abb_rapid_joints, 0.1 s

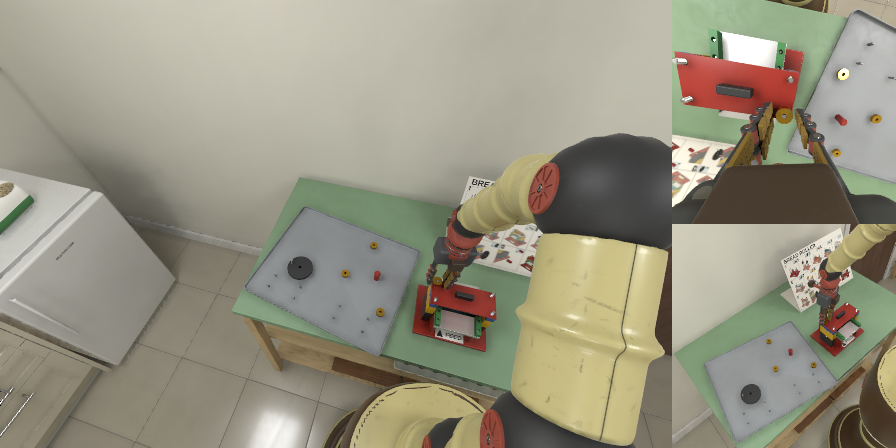R joints 18 2 41 105 0 31 169, 460 -141 168, 1 0 -100, 13 99 0, 36. Torso joints 349. Base. Camera 52 185 974, 62 -4 -79, -6 -100 0
MoveAbsJ [18.2,2.4,41.1,104.9,-0.1,30.9,169.2], vmax, fine, tool0;
g_MoveTo 36.0;
Set_torso [349.4];
Set_base [0.0,0.0,0.0];

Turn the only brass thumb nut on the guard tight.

MoveAbsJ [18.3,2.4,41.0,104.9,0.1,31.0,158.5], vmax, fine, tool0;
